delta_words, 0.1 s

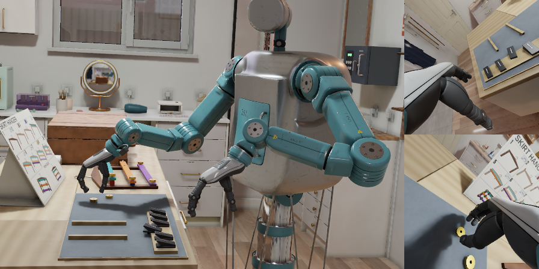R -331 476 1783, 0 100 0, -100 0 2, 35, tips 15 22 124, 24 71 125, 6 72 125. L 49 404 1374, 0 100 0, 91 0 41, 96, tips 15 12 123, 21 -106 124, 4 -106 125. Base. Camera 530, 1 15 99, 100 -5 0

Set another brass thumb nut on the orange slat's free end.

R right 1 down 18 near 1 open 1t500500500i500500500m500500500 L right 0 B500500500
